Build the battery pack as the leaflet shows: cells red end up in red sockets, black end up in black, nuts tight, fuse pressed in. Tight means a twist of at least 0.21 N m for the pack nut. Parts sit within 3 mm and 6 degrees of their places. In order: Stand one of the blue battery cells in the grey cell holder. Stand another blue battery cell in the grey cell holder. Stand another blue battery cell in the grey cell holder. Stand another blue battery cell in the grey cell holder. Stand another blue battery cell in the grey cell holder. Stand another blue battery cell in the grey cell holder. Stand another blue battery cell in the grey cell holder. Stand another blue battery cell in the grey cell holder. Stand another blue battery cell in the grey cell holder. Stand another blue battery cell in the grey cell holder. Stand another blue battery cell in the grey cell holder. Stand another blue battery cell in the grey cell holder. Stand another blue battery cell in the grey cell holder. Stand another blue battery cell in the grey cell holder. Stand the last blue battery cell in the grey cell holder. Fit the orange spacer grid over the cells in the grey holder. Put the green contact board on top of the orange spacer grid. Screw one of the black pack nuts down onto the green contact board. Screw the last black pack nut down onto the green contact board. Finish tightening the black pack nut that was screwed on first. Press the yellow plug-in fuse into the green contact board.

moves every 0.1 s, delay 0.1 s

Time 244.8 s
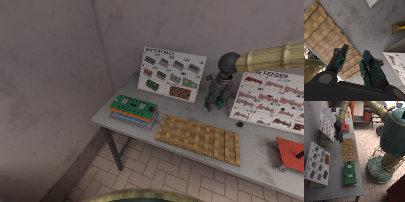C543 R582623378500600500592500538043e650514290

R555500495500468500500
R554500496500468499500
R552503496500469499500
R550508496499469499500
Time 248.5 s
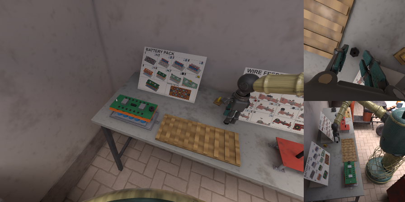C543 R607649380500600500525500597043e660535289

R499514499
R499511499
R500505500
R500501500
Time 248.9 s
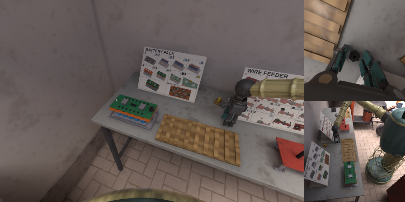C543 R607655380500600500525500597043e660537290

hold
R499499500500500500467
hold
hold
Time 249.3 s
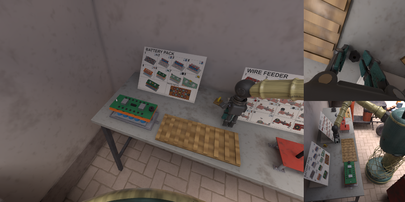C543 R607655380500600500525500597031e660537290

hold
hold
hold
R499492500
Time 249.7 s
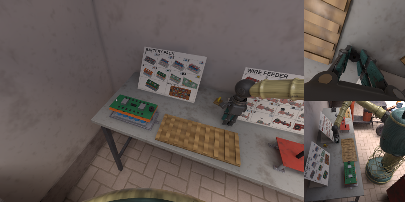C543 R607655380500600500525500597027e660537290

R499481500
R499464500
R497451500500499500500
R489443502500495500500
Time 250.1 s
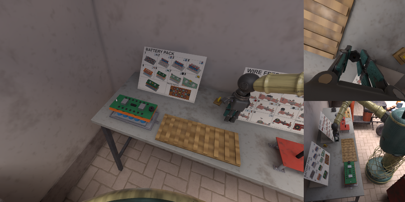C543 R606641380500600501524499597027e660531286

R477443505499491500500
R461451508499484499500
R449464510499479499500
R442479511499476500500
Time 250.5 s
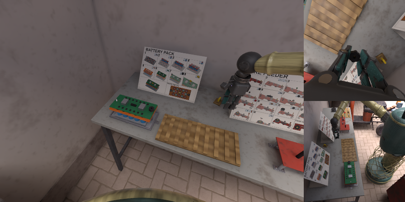C543 R591620383501600500502500600027e654521289

R440492511500475501500
R440499511500474501500
R440500511500474501500
R439500511500474500500
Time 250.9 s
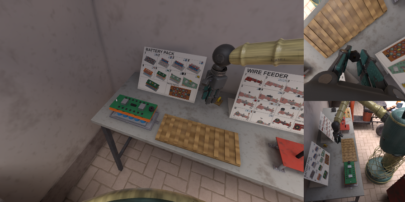C543 R565618387500600500464501593027e641520304

R439500511500475500500
R439500511500475501500
R439500511501474501500
R440500511501474501500
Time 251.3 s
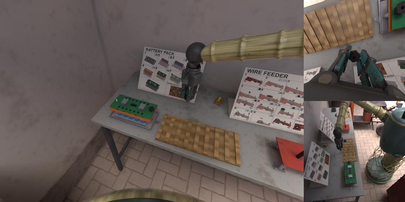C543 R542618392500600499435501576027e629520316

R440500511500474501500
R441500511500475500500
R441500511500475500500
R440500511501475501500
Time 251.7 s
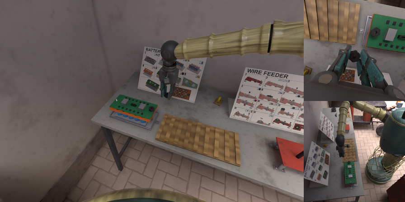C543 R513618397501600499409501541027e607525332

R440500511501475501500
R440500511500474500500
R440500511500474500500
R440501511501475500500
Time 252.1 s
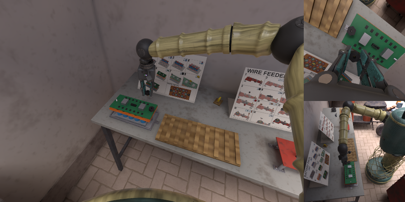C543 R487618402501600499400501503027e586531342

R440501510501475501500
R440501511501474501500
R442504511501475500500e446515510
R446515510501477500500e447520509
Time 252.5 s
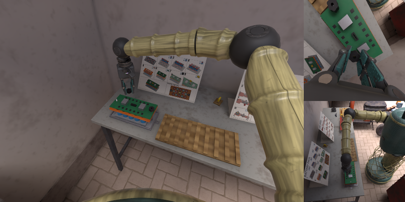C543 R461619407500600499406500465027e562538348

R452525509501480500500e453525507
R466521507501485501500e466519504
R480511504501491501500e481510501
R492503502501496501500e492505501
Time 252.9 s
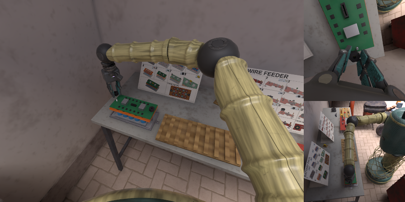C543 R446626409500600499416500445027e548546350

R497501500e497503501
hold
hold
R502499501
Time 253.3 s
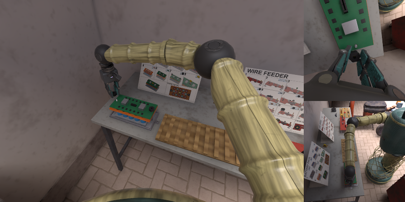C543 R444627410500600500418500443027e546547350

hold
R501500500
hold
hold
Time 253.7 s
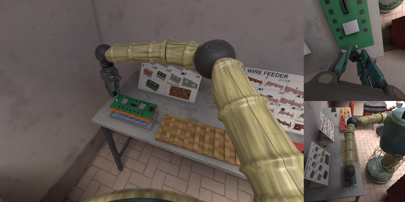C543 R444627410500600500418500443027e546547350

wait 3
R500499499
hold
hold
R500500500
R501501498500497500500
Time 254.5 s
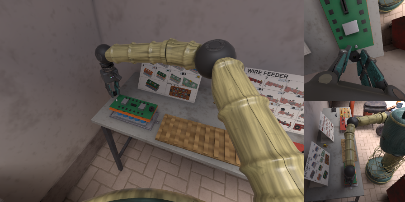C543 R444627410500600500418500443027e546547350

R503502495500492500500
R505503493500487500500
R506504491500484500500
R505504491500486500500
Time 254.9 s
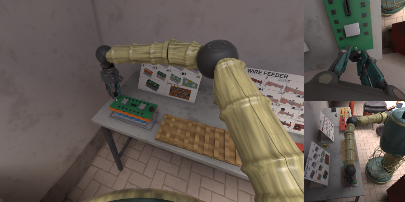C543 R446628408500600500424500434027e549547351

R503503495500492500500
R501503498
R500504500500499499500
R500505500
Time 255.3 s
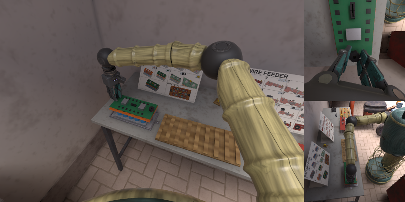C543 R447630406500600500434500425027e551549351

R500505500500500500500
R500505500
R501504500
hold
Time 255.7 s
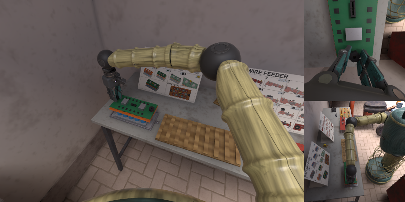C543 R447632406500600500435500424027e551550351

hold
R500502499500522500500
R500502499500543500500
R500502499500551500500e494488498
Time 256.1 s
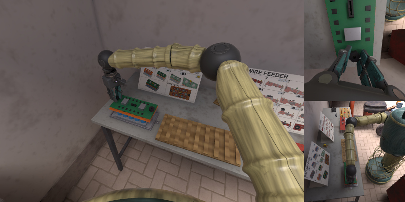C543 R447632406499600500425500434027e551549351

R499502499500552500500
R499502499501552500500
R499502499501552500500
R498502499501552500500e491486496
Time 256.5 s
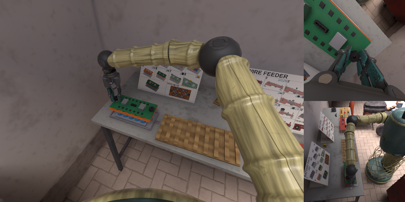C543 R447632406500600500401500514027e548543350

R497502500501552500500
R497502500501552500500
R497502500501553500500e489485495
R497502501501554500500
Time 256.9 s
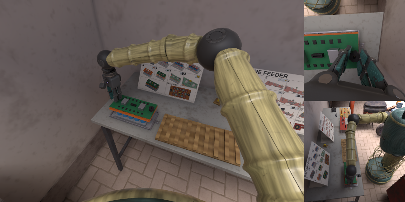C543 R446632406500600500440500580027e544537348

R497502501501555500500
R497502502501555500500e486483493
R497502502502554500500
R497502503502554500500
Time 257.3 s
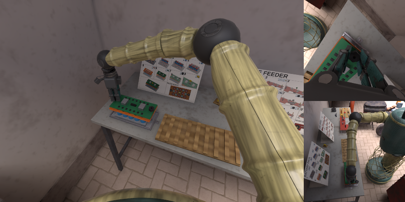C543 R446632406501600499517501598027e539530345

R498502503502555500500e484483491
R499502503502555500500
R500502503502555500500
R500502504502555500500e480481489
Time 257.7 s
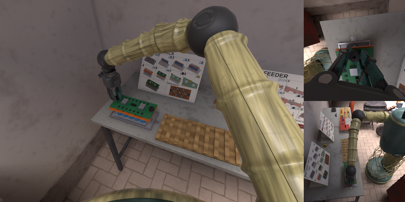C543 R446632406500600499584501555027e534524342

R501502504502554499500
R501502503502552499500e487488492
R501501503502549499500e494495496
R502501503502547499500e497499499
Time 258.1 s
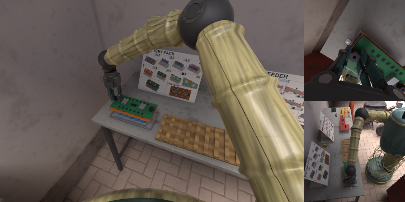C543 R447632406499600499599500488027e529519340

R502501503502546499500e495497498
R502501503501545499500e496498499
R502502502501545499500e499500500
R503501502501546499500e498498499
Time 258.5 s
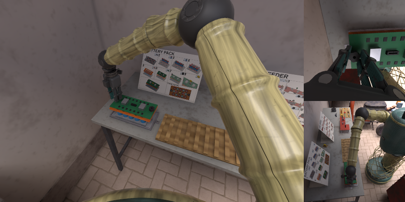C543 R447632406499600499562500422027e529518339

R503502502501546499500e500500500
R503502501501546498500e500501500
R503502501501542499500e500500500
R503501501501526499500
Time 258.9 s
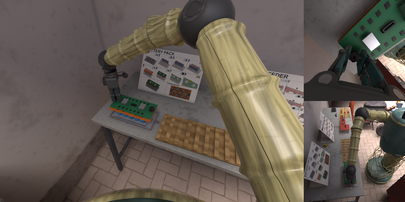C543 R447632406499600500499500400027e529518339

R503502501500510499510
hold
hold
hold
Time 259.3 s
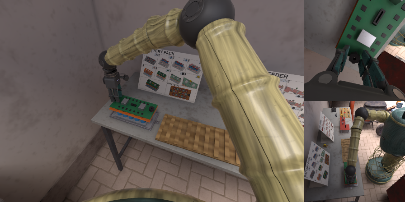C543 R447633406499600499484499401037e529518338

R498499499
R498498499e502502501
R499498500500496500500e510507505
R500499500500477500500e518515510
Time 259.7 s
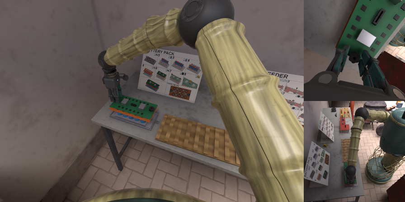C543 R447632406500600500484500401037e530520340

R501500500500458500500
R500501500500449500500
R500500500500447500500
R501500499500447500500
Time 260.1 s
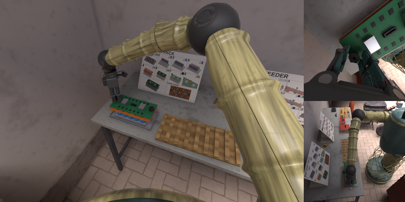C543 R447632406500600500536500407037e537525343

R501500500500447500500
R500501500500447499500
R499501500499447499500
R499500500499447500500
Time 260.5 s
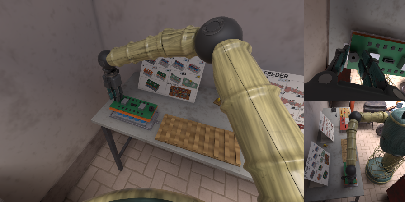C543 R447632406500600500596500471037e544535347

R500500499499447500500
R500500499500447500500e507512504
R500500500500447500500
R500500500500447500500
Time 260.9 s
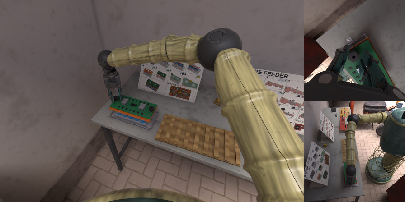C543 R447632406500600500587500549037e547541349

R500501500499447500500
R500500500499448500500
R500500499500449500500
R499499499500450500500
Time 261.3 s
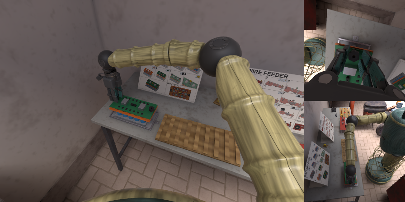C543 R447632406500600500526500596037e550547350

R500500500500450500500
R500500500500450500500
R500501500499449499500
R499500500499449499500
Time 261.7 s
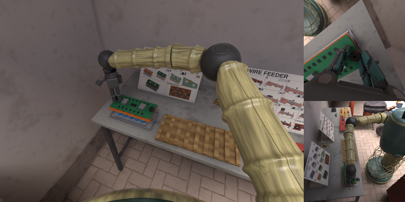C543 R447632406500600500461499592037e552551351

R499500500500450500500
R500500499500450500500
R500500499500449500500
R500500500500449500500
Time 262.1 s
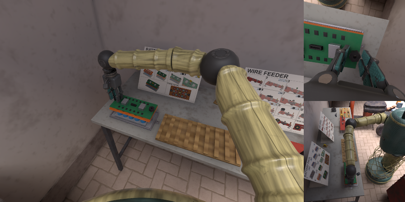C543 R447632406500600500405500530037e553556352

R499500500500449500500
R500500500499459499500
R500500500500480499500
R500500500500495500500
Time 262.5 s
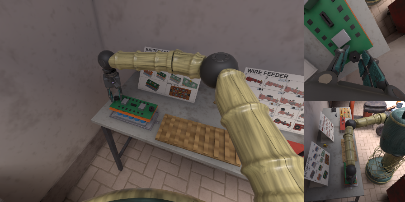C543 R447632406500600500405500469037e553558352

R500500499
hold
hold
R499500500
R499500500500500500473
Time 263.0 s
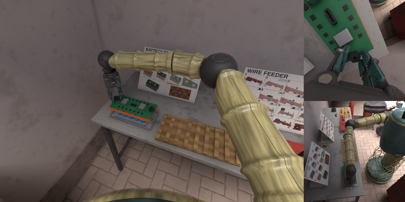C543 R447632406500600500406500465037e553558352

hold
hold
hold
hold
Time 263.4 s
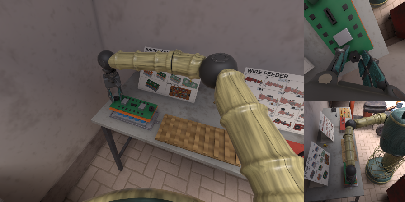C543 R447632406500600500406500465028e553558352

R500499500
hold
hold
R500499500500510500500
R500499500500530500500
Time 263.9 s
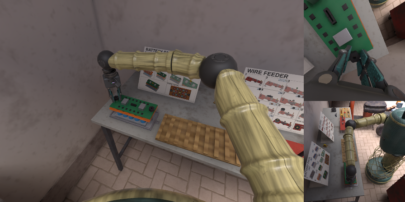C543 R447632406500600500406500465027e553558352

R500499500501545500500
R500499500501550500500
R500499500501550500500e499489498
R500499500501550500500
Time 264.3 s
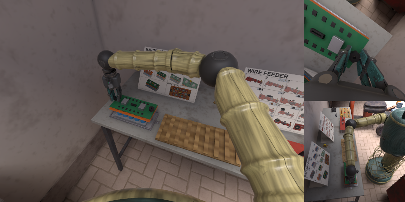C543 R447632406500600500405500531027e552555352

R500499500501551500500
R500499500501551500500
R500499500501550500500
R501499500501550500500
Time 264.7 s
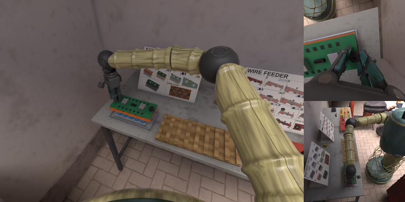C543 R447632406500600499453501588027e551551351

R501499500501551500500
R501499500501551499500e495485497
R501499500501551499500
R501499500501551499500
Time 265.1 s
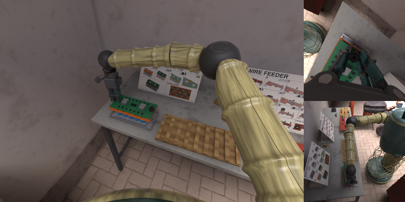C543 R447633406499600499528501596027e550546350

R501499500501552499500
R501499500501553499500
R501499500501553499500
R501499500501553499500e488481495
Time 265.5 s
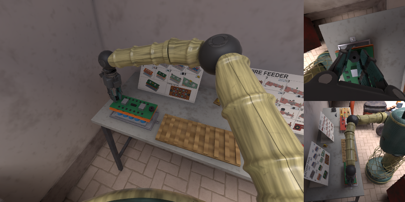C543 R447633406499600499588501548027e548541349

R501499500501554498500
R501499500501554498500
R501498500500553499500
R501498500500553499500
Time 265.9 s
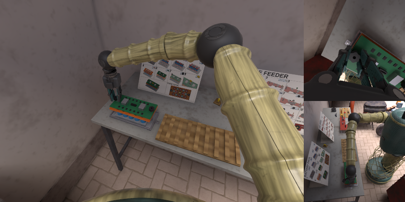C543 R447633406499600500598501479027e544535347

R501498500500553499500
R501498500500553499500
R501498500500553499500e482480491
R501498500500553499500
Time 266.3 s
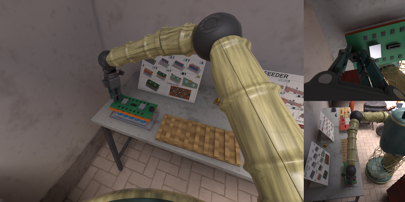C543 R447633406499600500544500410027e538526344

R501498500500552499500
R501498501500535499500
R501498501500514499510
hold
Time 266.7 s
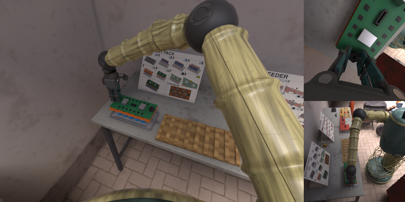C543 R447633406499600500484500401027e533522341

hold
R500500499
R499500499500498500500
R499500499500482500500
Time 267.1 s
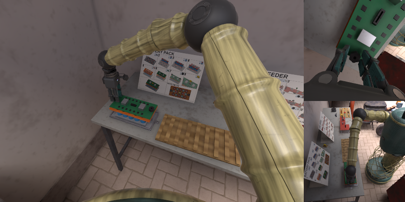C543 R447633406500600500484500401037e533522341

R500500499500461499500
R500500500499449499500
R500500501499447500500
R500501500500447500500
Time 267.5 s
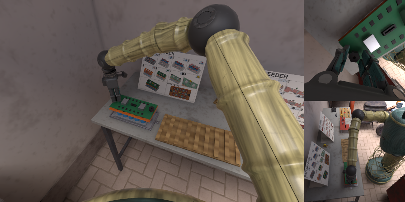C543 R447632406501600500532500405037e537526343

R501500499500447500500
R500500499499447500500
R500500500499447500500e509514505
R500500500500447500500
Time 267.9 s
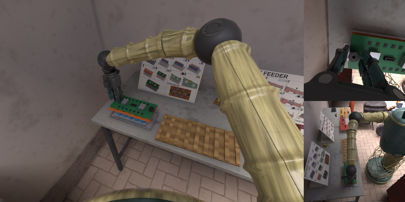C543 R447632406500600500594500467037e544535347

R499500499500447500500
R499500499500447500500
R500500500499447500500
R500500501499447500500
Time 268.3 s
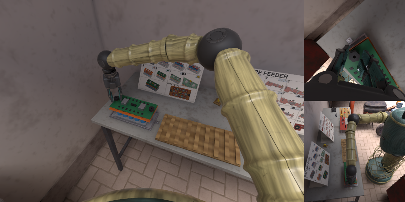C543 R447632406500600500589500545037e548542349

R500501500500447500500
R499500499500448500500
R500500499500449500500
R500500500500449500500
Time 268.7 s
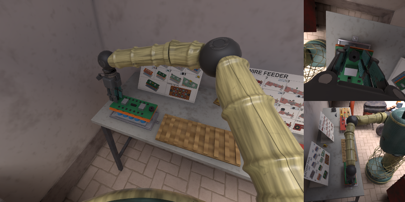C543 R447632406500600500539500592037e550546350

R500500500499449499500
R500500500500450499500
R500500500500450500500
R500500500499449500500
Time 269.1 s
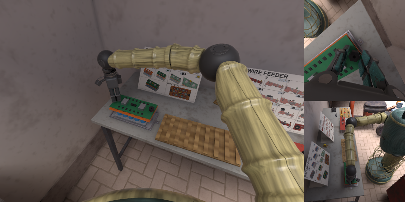C543 R447632406500600500456500590037e552552351

R500500500499450500500
R499500499500450500500
R499500499500449500500
R500500500500449500500
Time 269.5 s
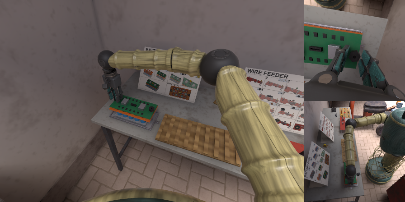C543 R447632406500600500406500534037e553556352

R500500500500450500500
R500500499500456499500
R500500499500475499500
R499500500500492500500
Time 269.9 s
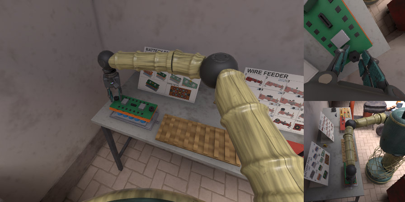C543 R447632406500600500406500467037e553558352

hold
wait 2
R500500500500500500473
hold
hold
